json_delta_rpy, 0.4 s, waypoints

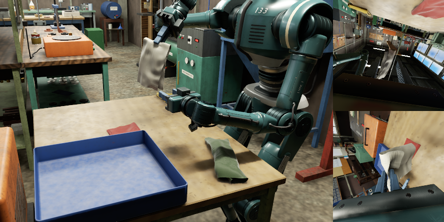R 458 -77 342, 67 29 -68, -50 -50 -71, 9. L 461 30 180, 12 -99 0, 99 12 0, 45. Base. Camera 873 958 518, -37 -85 -37, -92 40 2

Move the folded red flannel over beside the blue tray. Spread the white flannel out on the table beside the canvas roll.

{"right": {"position": {"x": 6.9, "y": 5.5, "z": -3.3}, "rotation": {"roll": -0.3, "pitch": -0.3, "yaw": -9.6}, "grip": 0.07}, "left": {"position": {"x": 6.8, "y": -5.9, "z": -1.9}, "rotation": {"roll": 0.0, "pitch": 0.0, "yaw": 1.9}}, "base": {"forward": 0.2, "left": 0.0, "turn_left": 0.0}}
